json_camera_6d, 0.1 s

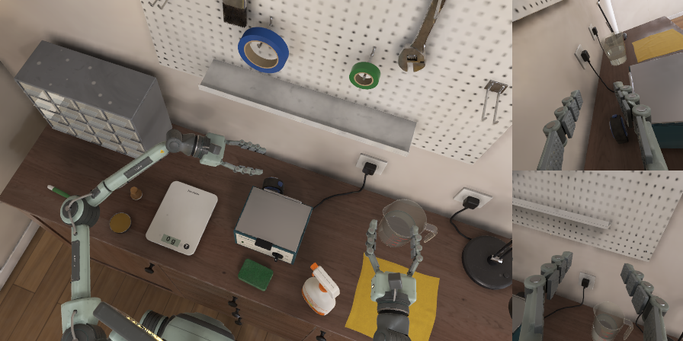R 310 135 1042, 15 -86 49, 99 14 -6, 78. L 3 -29 1343, 94 22 27, -16 96 -23, 52. Camera 1442, 0 -42 -91
{"right": {"position": [0.310, 0.135, 1.042], "rotation": [0.018, -0.498, -0.867, 0.988, 0.143, -0.062], "gripper": 0.078}, "left": {"position": [0.003, -0.029, 1.343], "rotation": [0.311, -0.172, -0.935, -0.156, 0.961, -0.228], "gripper": 0.052}}

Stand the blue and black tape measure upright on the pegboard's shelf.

{"right": {"position": [0.310, 0.135, 1.042], "rotation": [0.018, -0.498, -0.867, 0.988, 0.142, -0.062], "gripper": 0.078}, "left": {"position": [0.015, -0.019, 1.392], "rotation": [0.358, -0.222, -0.907, -0.208, 0.928, -0.309], "gripper": 0.052}}
